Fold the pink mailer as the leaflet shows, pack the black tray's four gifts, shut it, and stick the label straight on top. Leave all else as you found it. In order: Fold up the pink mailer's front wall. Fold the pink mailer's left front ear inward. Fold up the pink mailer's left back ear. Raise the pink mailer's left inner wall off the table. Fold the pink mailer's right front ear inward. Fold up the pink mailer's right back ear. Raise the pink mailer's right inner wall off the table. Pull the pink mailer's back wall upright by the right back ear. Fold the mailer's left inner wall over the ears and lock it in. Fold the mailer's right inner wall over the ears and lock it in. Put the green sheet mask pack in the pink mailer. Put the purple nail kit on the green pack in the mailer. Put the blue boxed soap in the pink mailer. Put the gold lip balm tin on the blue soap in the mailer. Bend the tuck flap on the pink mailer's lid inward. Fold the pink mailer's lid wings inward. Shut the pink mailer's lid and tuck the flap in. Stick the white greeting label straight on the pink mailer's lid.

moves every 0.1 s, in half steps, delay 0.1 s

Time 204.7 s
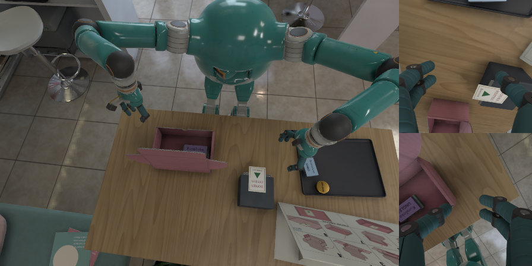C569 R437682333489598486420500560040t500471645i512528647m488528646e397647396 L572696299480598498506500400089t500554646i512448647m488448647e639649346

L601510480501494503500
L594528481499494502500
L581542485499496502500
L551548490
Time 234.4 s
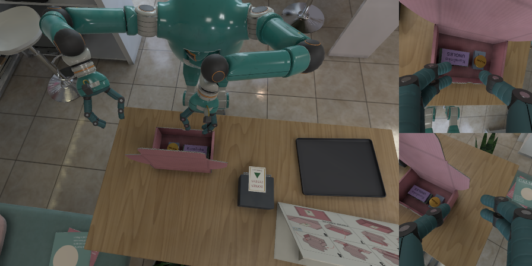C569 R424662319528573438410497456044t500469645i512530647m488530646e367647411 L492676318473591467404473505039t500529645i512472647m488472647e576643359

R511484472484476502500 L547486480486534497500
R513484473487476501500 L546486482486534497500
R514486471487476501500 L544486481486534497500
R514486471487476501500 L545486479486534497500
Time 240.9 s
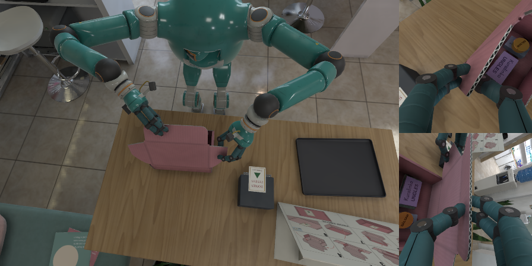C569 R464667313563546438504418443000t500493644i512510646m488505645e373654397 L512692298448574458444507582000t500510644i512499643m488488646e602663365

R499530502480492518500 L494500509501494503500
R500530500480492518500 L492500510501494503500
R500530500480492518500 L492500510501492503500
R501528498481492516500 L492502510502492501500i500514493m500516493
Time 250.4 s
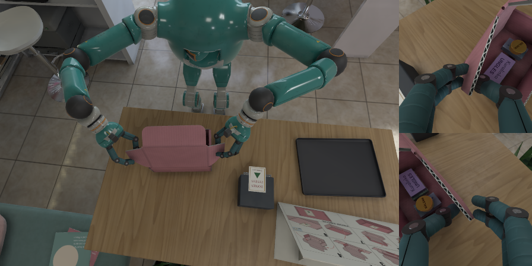C569 R434692298551573454439493421014t500485643i512515645m488517646e374672388 L510692301449573454437505578000t500509644i512498644m488491645e603661367

Rt500493503m500503502
Rt500493503i500501502 Lt500480489m500510497
Rt500498501i500497501 Lt500482491i500516491m500508498
Rm500501500 Lt500484492i500515492m500507498
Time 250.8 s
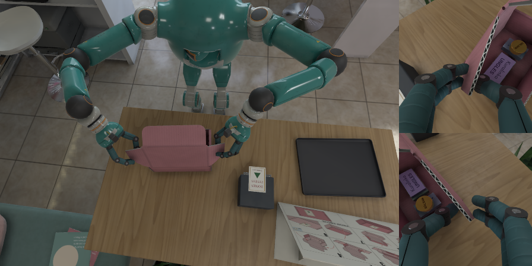C569 R434692298551573454439493421019t500481645i512516647m488518647e374672388 L510692301449573454437505578000t500509644i512498644m488491646e603661367

Ri500495500 Lt500485492i500514492m500506498
Ri500494500 Lt500485493i500513493
Lt500486493m500505498
Ri500494500
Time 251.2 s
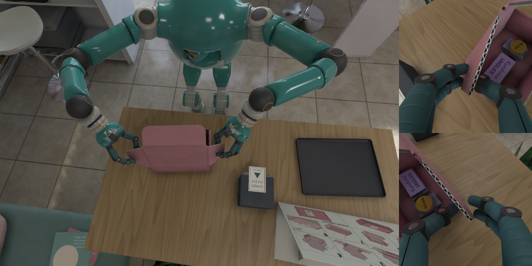C569 R434692298551573454439493421017t500481645i512510647m488519647e374672388 L510692301449573454437505578000t500510644i512498644m488491646e603661367

Ri500494500 Lt500487493i500512493
Rt500506498i500496498m500494498
Rt500503500i500497500m500496500
Rt500504500i500499500m500498500
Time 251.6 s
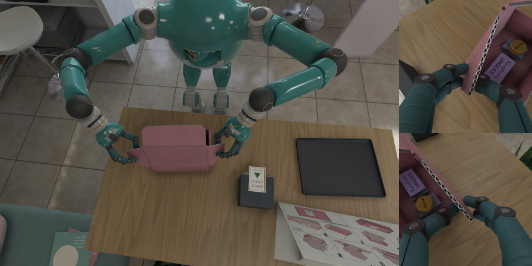C569 R434692298551573454439493421010t500484645i512505646m488517646e374672388 L510692301449573454437505578000t500510644i512498644m488490646e603661367

Rt500503501m500501500
Rt500504501
Rt500504500 Lt500488494m500504499
Rt500505500
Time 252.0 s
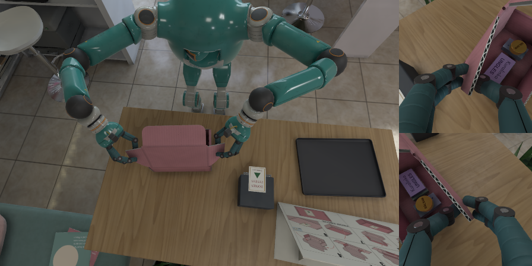C569 R434692298551573454439493421007t500487646i512504647m488518647e374672388 L510692301449573454437505578000t500510644i512498643m488490646e603661367

Rt500504498i500496498m500496499
Rt500509495i500492496m500490497
Rt500514492i500488494m500486495
hold
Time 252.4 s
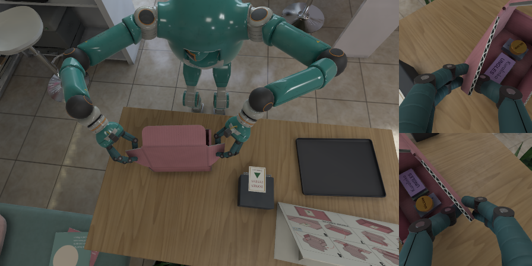C569 R434692298551573454439493421002t500490645i512502645m488516646e374672388 L510692301449573454437505578000t500510644i512498643m488490646e603661367

Ri500491496
hold
R498498499500500500500
R500498500 L499502502
R502500507502502501500 L496500509500492500500
R501502513504504501500 L491498516500484500500
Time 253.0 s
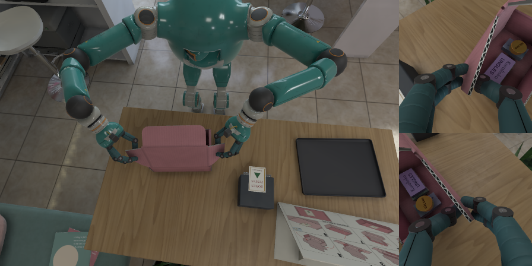C569 R434692298551573454439493421001t500490644i512501645m488515646e375672388 L510692301450573454437505577000t500509644i512497644m488490646e603661367

R505504521502506501500 L489500517500482500500
R508506523501508498500t500510495i500492496m500491497 L486502514499482502500m500505498
R513508522501512496500t500511495i500490495m500491497 L484502513499482504500
R519508523501516496500t500511495i500488494m500491497 L481502514500482504500
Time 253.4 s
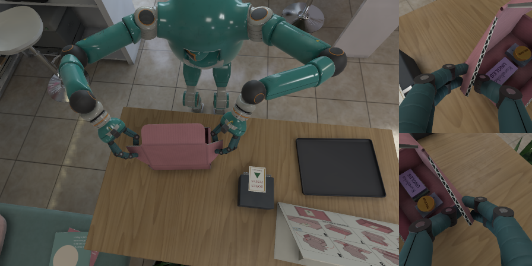C569 R434693302548573452435494424000t500492644i512503646m488514645e372672391 L509692304456573447427505568000t500509644i512497644m488490646e602660366

R523508522500518496500 L478502513500482504500
R526508521500520494500i500485493 L477502510499482504500
R528508517500524494500 L477502508499482504500
R531508514500526494500i500483492m500497499 L476502506500482504500
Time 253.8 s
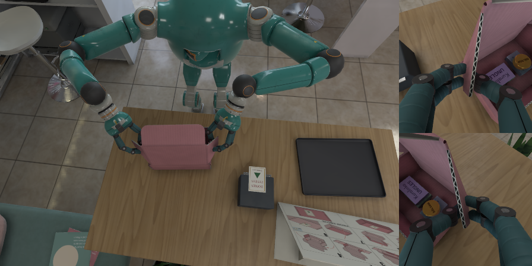C569 R438693306543572445424496436000t500492643i512506647m488510644e370670395 L506692307462571441417503556000t500509644i512495644m488492645e599659364

R532508511500524494500i500485493 L474502505500484504500t500489495i500515493m500502500
R533508509501522496500 L475502503499486504500
R534508507501518496500i500483492m500501500 L476502501499488502500
R535508503501514496500t500509496m500497498e513498479 L474502500501490503500i500516493m500499500
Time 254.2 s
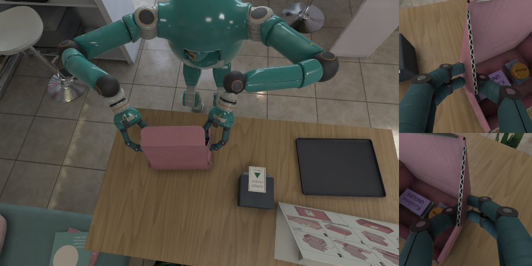C569 R442693308534570437413499451000t500492644i512509647m488508644e370670395 L502692308468570436411500545000t500509644i512493644m488493645e594659361

R537508500501510496500e516498476 L475502499501494503500t500490495m500506496
R535508499501506498500 L475504499499498502500
R528516505493498495500 L479512505492502503500
R520524510487494490500t500509496i500476491m500499500 L485520511484506507500m500503499
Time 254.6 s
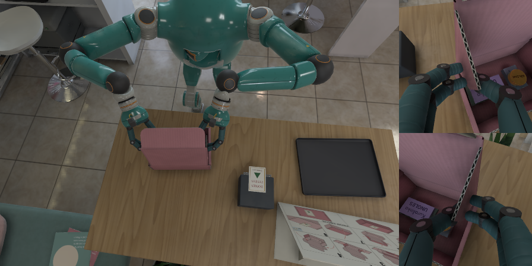C569 R447693309529569433408500460001t500491645i512514648m488506642e372669392 L499692308471569433408499539000t500509644i512489645m488496643e590659359

R514530514485490490500t500512493i500477492 L490524515484510509500
R514534514483490489500 L490528515483510510500e521522506
R513536511483490489500 L490530513483510510500
R513534510485488490500 L490530513484510509500t500487493i500516495m500504498
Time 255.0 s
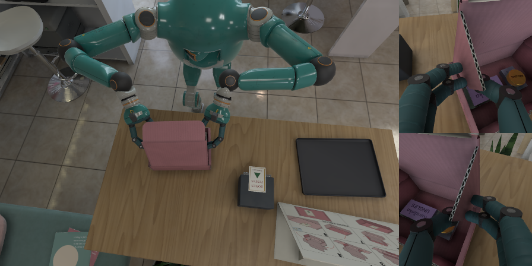C569 R447697312535556425409501459001t500492644i512515649m488506643e368672398 L499696311465556425409498541001t500510645i512489646m488495643e593663360

R513532510484488491500 L489528511484510509500
R512532509484488491500 L492528510484510509500
R506528507488488493500 L497524507486510507500
R502524507491490494500 L502520507490510504500
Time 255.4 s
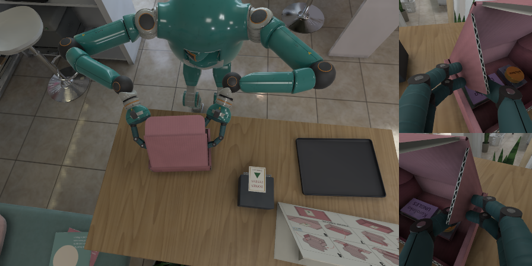C569 R447702314541543420411500455002t500492644i512515649m488507643e364676405 L499700313459544420410499545001t500509644i512488646m488494644e597670361

R503518503497492497500t500511495i500476491m500496499 L500512504
R506512502
L496504500
hold
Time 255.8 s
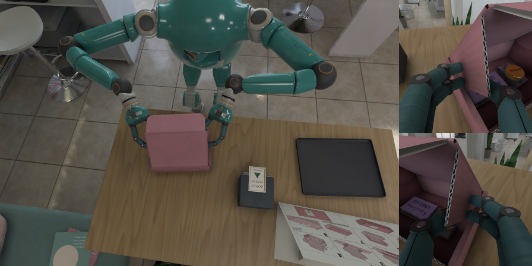C569 R446703314544540419412500452001t500492644i512513649m488507643e362677408 L500702314457540419412499547001t500509644i512489646m488494644e600673362

Li500514495
Rt500509496i500483494m500497499
Rt500503499i500494499m500499500
Rt500499500i500501500m500501500
Rt500498500i500502500m500502500
Rt500497499i500503499m500504500
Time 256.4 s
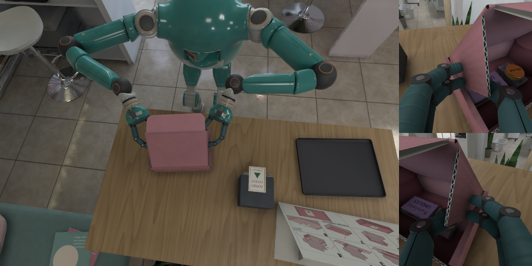C569 R446703315544540420412500452003t500491645i512514649m488507643e362677408 L500702314457540419412499547001t500509644i512489646m488494644e600673363

Rt500496499i500503499m500505500
Rt500487500i500511498m500515502
Rt500480501i500519497m500523503
Ri500519497m500525503
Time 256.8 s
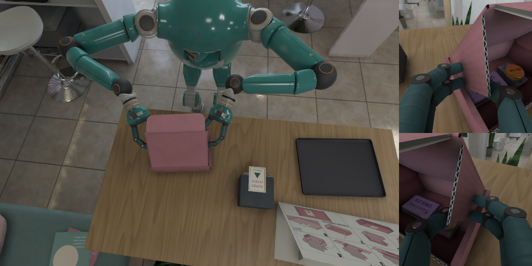C569 R447704315545540420413501451015t500485644i512520648m488514644e362677408 L500702314457540419412499547001t500509644i512489646m488494644e600673362

Rt500489501i500510499m500516502
Ri500501500m500504500
Ri500496501m500497500
R495502502
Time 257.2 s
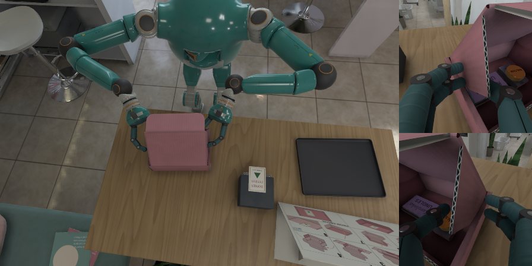C569 R447704315545541421413501451050t500468646i512536646m488536647e362677408 L500702314456540419412499547000t500509644i512490646m488494644e600673362

R471510525509500499500
R447516546517500500500
R443504535520496504500i500499500e490430556
R449486514517490505500
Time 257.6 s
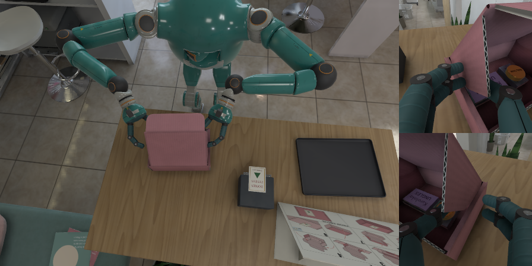C569 R441706320545545423413504451047t500468646i512532647m488532647e360671415 L500702314456540419412499547000t500509644i512490646m488494644e600673362

R452474500516490504500
R461470502515484506500
R475458503510474508500
R486448503504466510500
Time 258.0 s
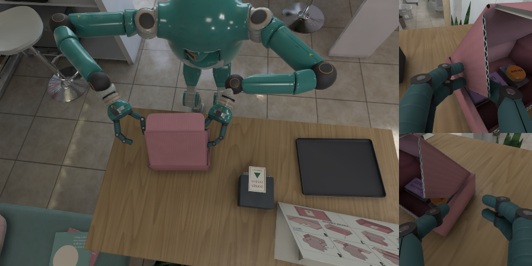C569 R430701321549556433417506445047t500468646i512532647m488532647e360662422 L499702314456540420412499547000t500509644i512490646m488494644e600672362

R490444503504464510500
R490444503504462510500
R490444503504462512500
R488442502504464512500
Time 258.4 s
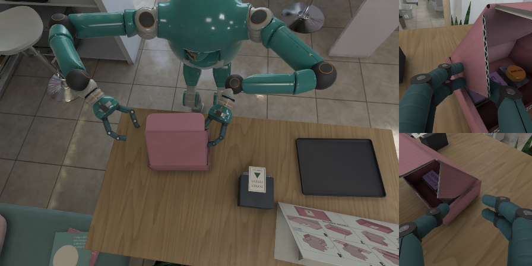C569 R427690322559562449433503426047t500468646i512532647m488532647e361661419 L499702314456540420412499547000t500509644i512490646m488494644e600672362

R488444502504464512500
R497450501504464512500
R517460496506464513500e533496427
R540472492509466514500
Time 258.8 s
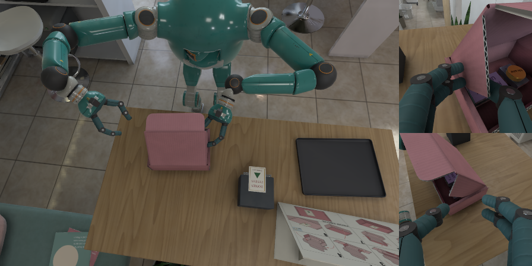C569 R426678323565569467455500410047t500468646i512532647m488532647e364663408 L499702314456540419412499547000t500509644i512490646m488494644e600672362

R562482490511466515500
R575492489511468515500
R581494487511468515500e574478417
R584494488511468515500
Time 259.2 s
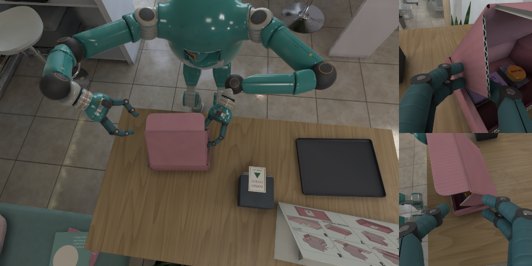C569 R438673321563577490480503402047t500468646i512532647m488532647e376662389 L499702314456540419412499547000t500509644i512490646m488494644e600673362

R591496489511470515500
R596504491508478512500
R602514498504488506500
R592524502
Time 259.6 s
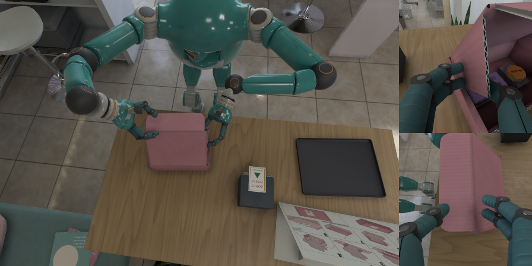C569 R458673320555583509501510401047t500468646i512532647m488532647e395657373 L499702314456540420412499547000t500510644i512490646m488494644e600673362

R561530503502500501500
R532528502503500499500
R511516500
R502506501
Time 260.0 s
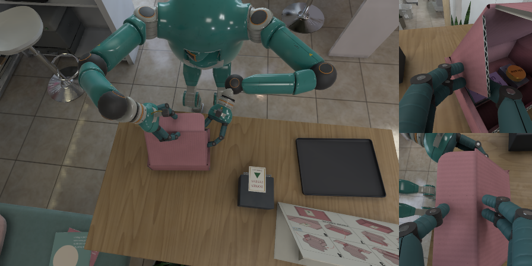C569 R472679320554583512503512401047t500468646i512532647m488532647e401659369 L499702314456540420412499547000t500510644i512490646m488494644e600673362

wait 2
Rt500499500 Lt500489494i500511496m500505498
Lt500495498i500504499m500502500
Lt500501500i500499500m500499500
Lt500502500i500498500m500498500
Lt500503500i500497500m500496500
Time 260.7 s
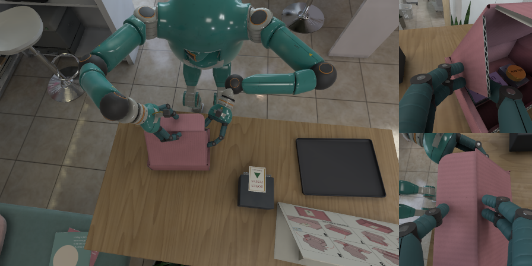C569 R472679320554583512503512401048t500467646i512532647m488532647e401660369 L499702314456540420412499548001t500511645i512490646m488494644e600673362

Lt500504500i500496500m500496500
Lt500509500i500490500m500490501
Lm500490502
Rt500501500 Lt500506500i500494500m500491502
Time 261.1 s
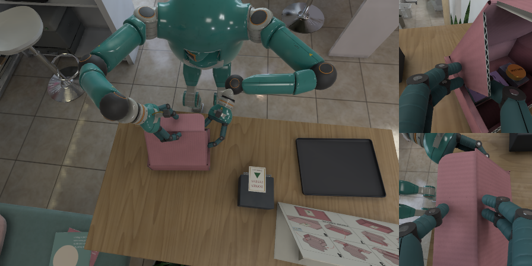C569 R472679320554583512503512401048t500467646i512532647m488532647e401660369 L499702314456541420412499548011t500516645i512485646m488489644e600673362

hold
L502500501m500497501
L518508520506500500500t500501501m500498501
L541516542515500500500
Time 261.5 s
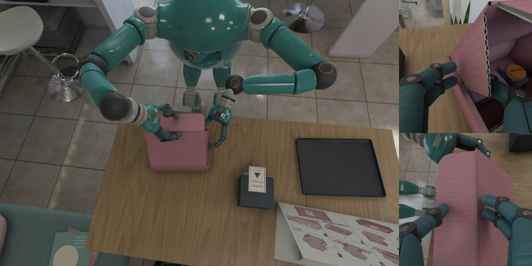C569 R472679320554583512503512401048t500467646i512532647m488532647e401660369 L500702314456541420412499548024t500521645i512479646m488480646e600673363

L562506533522500500500
Rt500500499 L571490507530498501500
L549478481533496503500e531450540
L517476462535494503500e497458507
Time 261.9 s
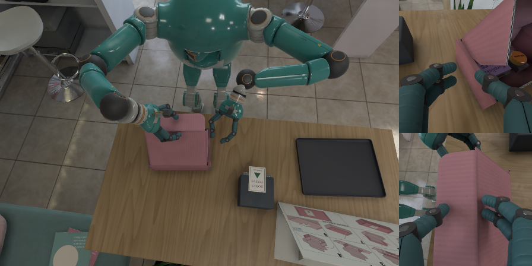C569 R472679320554583512503512401047t500467646i512532647m488532647e401660369 L512703319456553427412491547026t500522646i512479646m488479647e611667372

L497478449535492503500
Rt500500501 L490480449535492503500
L488474448533492503500
R500500500 L488476448533492503500
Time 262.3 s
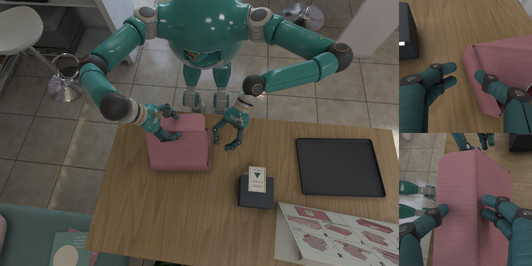C569 R472679320554583512503512401048t500467645i512532647m488532647e401660369 L513699310458569441410478538026t500522646i512479646m488479647e608660371

L488478448533492504500
L488480448533492504500
L476484447531492504500
L458488449529492503500
